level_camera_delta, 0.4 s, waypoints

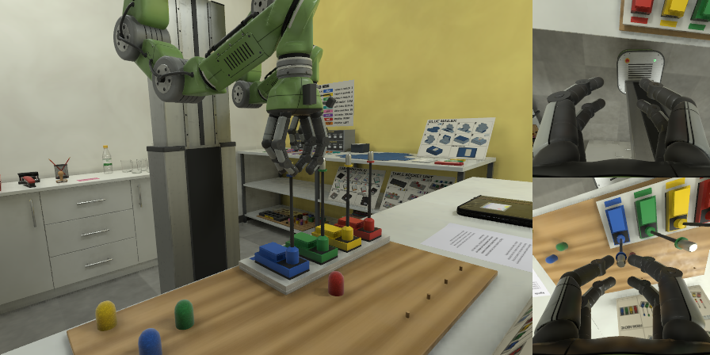R 50 72 541, 0 100 0, 89 0 46, 18, tips 18 -17 147, 18 17 146, -18 17 146, -18 -17 146. L 125 64 931, 0 100 0, -72 0 -70, 49, tips 18 33 147, 18 -32 147, -18 -32 147, -18 32 147. Base. Camera 1057, -1 17 99, 100 3 0

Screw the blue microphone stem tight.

R510501513500390500499t500500500i500499500m500500500r500500500 L500500500500500500501t500500501i500500500m500500500r500500500 B500500500
